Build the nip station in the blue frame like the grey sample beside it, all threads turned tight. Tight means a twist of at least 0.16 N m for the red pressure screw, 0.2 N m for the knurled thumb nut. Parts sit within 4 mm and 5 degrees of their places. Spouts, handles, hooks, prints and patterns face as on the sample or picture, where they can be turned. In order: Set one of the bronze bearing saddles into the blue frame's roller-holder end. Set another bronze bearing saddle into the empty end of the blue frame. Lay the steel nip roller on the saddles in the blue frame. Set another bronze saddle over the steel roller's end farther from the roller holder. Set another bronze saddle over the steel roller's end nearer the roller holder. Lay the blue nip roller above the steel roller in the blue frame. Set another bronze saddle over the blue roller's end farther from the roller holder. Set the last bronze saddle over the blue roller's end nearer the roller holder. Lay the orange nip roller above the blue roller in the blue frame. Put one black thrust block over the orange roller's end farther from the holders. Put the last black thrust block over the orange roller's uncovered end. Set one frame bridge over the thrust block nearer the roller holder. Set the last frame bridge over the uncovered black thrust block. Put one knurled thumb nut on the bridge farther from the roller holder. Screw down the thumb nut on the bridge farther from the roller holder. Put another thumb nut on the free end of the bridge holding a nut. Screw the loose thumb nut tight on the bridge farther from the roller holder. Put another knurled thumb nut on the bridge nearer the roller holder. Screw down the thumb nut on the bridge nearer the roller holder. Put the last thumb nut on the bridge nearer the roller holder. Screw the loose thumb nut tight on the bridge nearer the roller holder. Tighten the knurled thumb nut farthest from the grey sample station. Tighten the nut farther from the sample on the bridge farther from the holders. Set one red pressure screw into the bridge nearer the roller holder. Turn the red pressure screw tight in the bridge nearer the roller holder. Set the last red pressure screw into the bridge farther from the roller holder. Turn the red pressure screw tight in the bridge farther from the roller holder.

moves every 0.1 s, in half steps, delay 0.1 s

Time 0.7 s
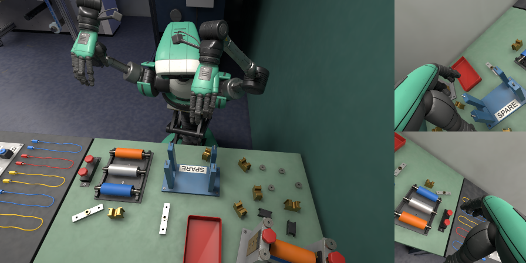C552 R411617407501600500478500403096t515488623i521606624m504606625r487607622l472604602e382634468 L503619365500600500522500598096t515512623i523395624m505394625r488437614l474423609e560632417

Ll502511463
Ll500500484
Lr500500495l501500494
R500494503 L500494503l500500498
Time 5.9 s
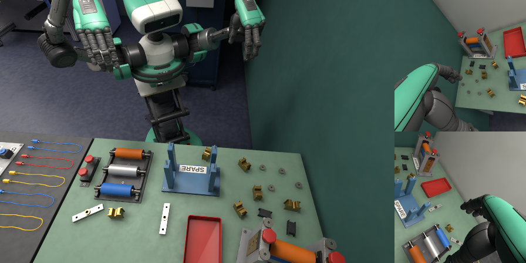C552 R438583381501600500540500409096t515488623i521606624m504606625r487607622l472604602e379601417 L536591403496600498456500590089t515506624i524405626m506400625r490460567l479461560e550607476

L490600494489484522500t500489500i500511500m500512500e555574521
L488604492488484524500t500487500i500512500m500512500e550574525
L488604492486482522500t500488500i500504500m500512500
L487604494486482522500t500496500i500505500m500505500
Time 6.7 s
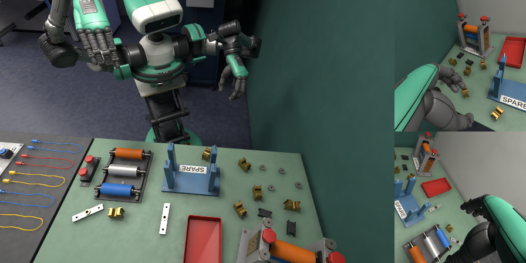C552 R439583382501600500540500409096t515488623i521606624m504606625r487607622l472604602e379601417 L530636399471592474434500575046t515484624i524424626m506423625r490459566l479461560e569638489

L487608494484482518500t500501500e515550544
L488608492483482517500r500500501l500500501e510550540
L487606494481482516500i500499500
L487608494481482516500
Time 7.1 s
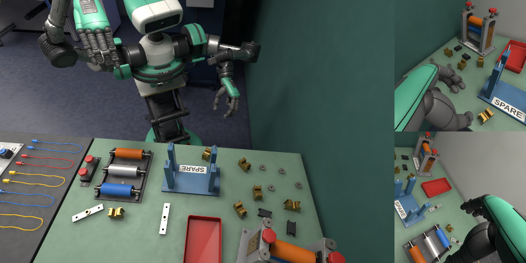C552 R439583382501600500540500409096t515488623i521606624m504606625r487607622l472604602e379601417 L527659397463583458425500566043t515482624i524425626m506424625r490460566l479461560e573649499

L487606494480482514500
L485608495480482514500
L484606494480482514500e491550511
L487596494481484513500
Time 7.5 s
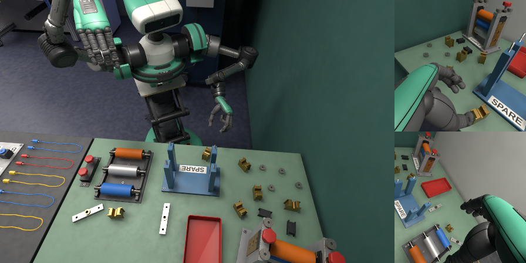C552 R439583382501600500540500409096t515488623i521606624m504606625r487607622l472604602e379601417 L524682395461571441417500556044t515483624i524424625m506424625r490459566l478461560e572661505

L488582495484486510500
L491558498488490505500
L496536499492494503500
L497516500
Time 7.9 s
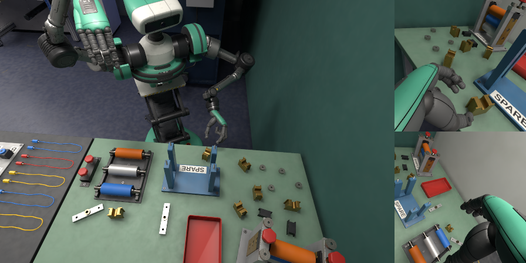C552 R439583381501600500540500409096t515488623i521606624m504606625r487607622l472604602e379601417 L521700394462560430412500547044t515483624i524424625m506424625r490459566l478461560e569671506

hold
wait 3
L501498498
hold
L500498500
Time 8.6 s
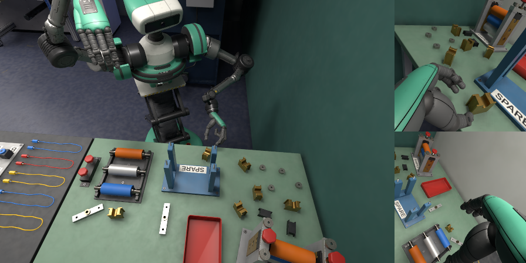C552 R439583382501600500540500409096t515488623i521606624m504606625r487607622l472604602e379601417 L521702394462559428411500546044t515483624i524424625m506424625r490459566l478461560e569672506

hold
hold
L497506492
L492516482
L484526473500498500500
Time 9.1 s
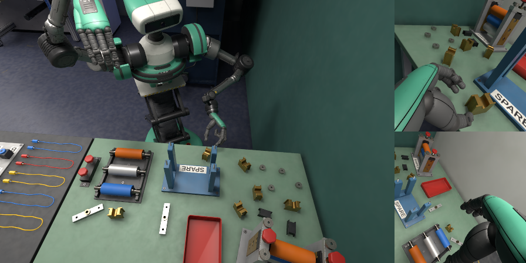C552 R439583382501600500540500409096t515488623i521606624m504606625r487607622l472604602e379601417 L521702392463559428411500546044t515483624i524424625m506424625r490459566l478461560e569673505

L481528467t500497500i500503500m500503500
L484524470t500495500i500502500m500502500
L490518478t501485497i500507499m500507498r500500498l501500498e490508478
L494510489t500498500i500501500m500501500r499500500l501500500
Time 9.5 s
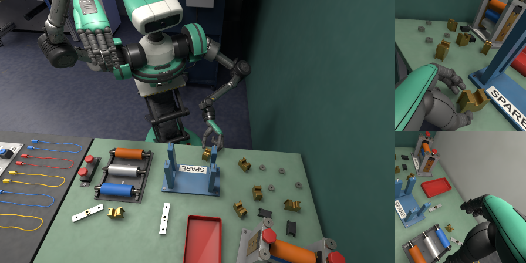C552 R438583381501600500540500409096t515488623i521606624m504606625r487607622l472604602e379601417 L517708386463559428411500546038t515479624i523426625m506426625r490459566l478461560e565678499

Lt500490498i500506499m500506499r500500498l500500499
Lt499506501i500499500m501499501r500500501l500500501
Lt499502501i500502501m501501501
Lt500505501i500506501m500505501
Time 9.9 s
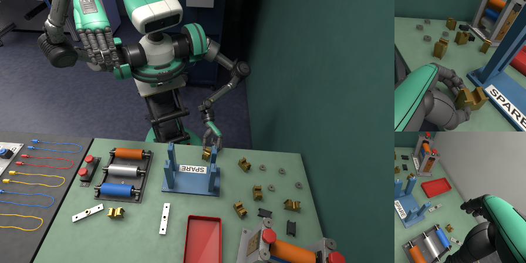C552 R439583382501600500540500409096t515488623i521606624m504606625r487607622l472604602e379601417 L517709385463559428411500546029t515474623i524430625m506430625r490460565l479461559e564678497

Lt500501500i500505500m500505500
Lt501486497i499506498m499506498r500500499l500500499
Lt502473492i499509496m499510495r500500497l500500497
Lt503467488i498513495m499513494l501500497
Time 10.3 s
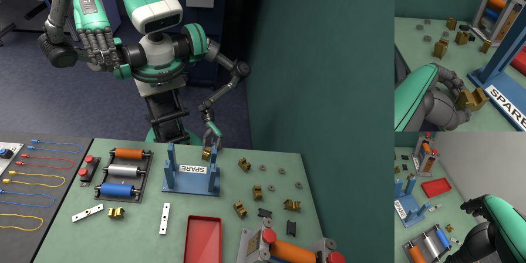C552 R439583382501600500540500409096t515488623i521606624m504606625r487607622l472604602e379601417 L517709385463559428411500546023t515473624i523434625m506435625r490460565l479461559e564678497

Lt504471489i498514495r500500497
Lt504471489i498516495m500515494r500500497l501499498
Ll500500498
Lr500500497l500500498
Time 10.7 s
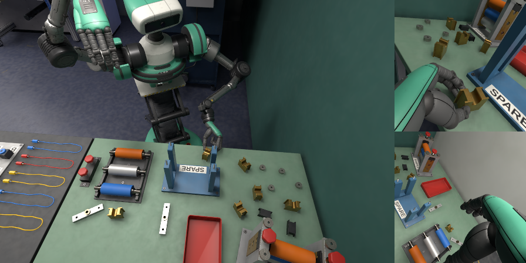C552 R438583382501600500540500409096t515488623i521606624m504606625r487607622l472604602e379601417 L517709385463559428411500546021t515471623i523435625m506435624r490460562l479460556e564678497

Lt504470488r500500497l500500498
L500496500
L498486499r500499497l500499498
L496474499
L493462496497500500500
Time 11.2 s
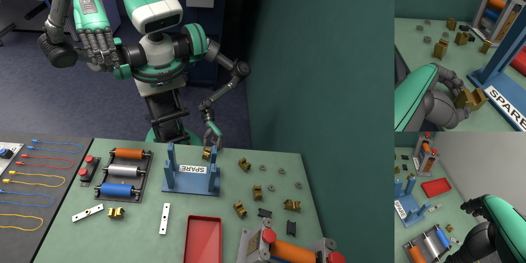C552 R439583381501600500540500409096t515488623i521606624m504606625r487607622l472604602e379601417 L517708385463559428411500546021t515471624i523435625m506435624r490459558l479460553e564678497

L490452494r499499499l500499499
L485446493500498500500
L482440490e496484470
L476428485499498502500r500498499e494480461
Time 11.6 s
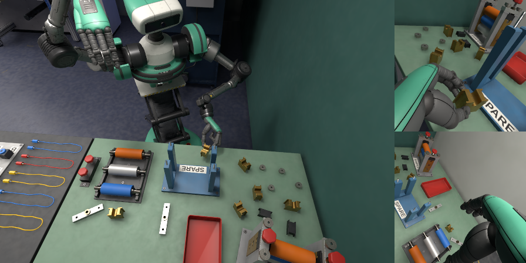C552 R439583382501600500540500409096t515488623i521606624m504606625r487607622l472604602e379601417 L515699383464559428411500545021t514471624i523435625m506435624r490458557l478459552e564676494

L472414481497496500500e489478451
L467404480497496500500e482474442
L464396477500496500500e477470438
L461396477500496500500e471466433
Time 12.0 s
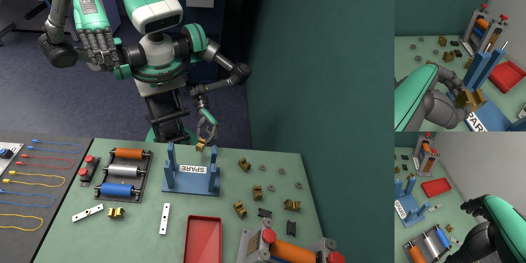C552 R439583381501600500540500409096t515488623i521606624m504606625r487607622l472604602e379601417 L509682379465558426410500543021t514471624i523435625m506435624r490457556l478458551e562671483

L460398476499494502500e467462432
L457402473499492502500e458458429
L451406468497492500500e446454427
L440416462497490500500e432452426
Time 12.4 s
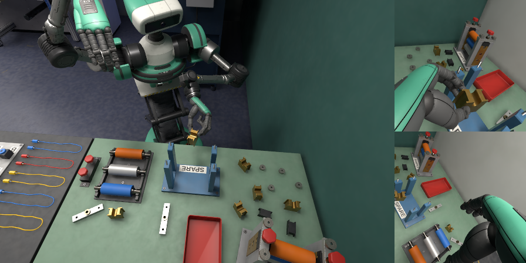C552 R439583381501600500540500409096t515488623i521606624m504606625r487607622l472604602e379601417 L499657372469558424407500538021t514471624i523435625m506435624r490457556l478458551e554663468

L432430457497486500500e419452425
L418458451496480502500e401458428
L414490447496476502500e388472437
L430522458494474500500e406488459
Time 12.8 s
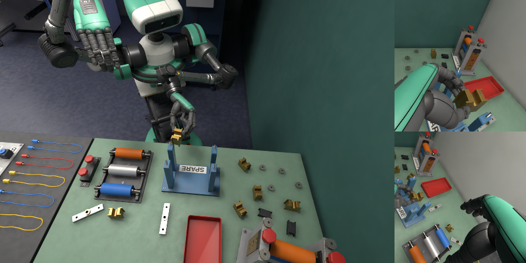C552 R439583381500600500540500409096t515488623i521606624m504606625r487607622l472604602e379601417 L484646362478556420403500526021t514471624i523435625m506435624r490457556l478458551e536653452

L457546476494476500500e436498476
L482546490497486500500e471500491
L496530499499494502500e496496499
L503514503
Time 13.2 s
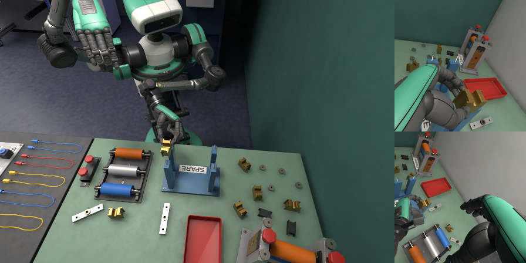C552 R438583381501600500540500409096t515488623i521606624m504606625r487607622l472604602e379601417 L476654356490555417401500512021t514471624i523435625m506435624r490457556l478458551e521651446

hold
hold
hold
hold
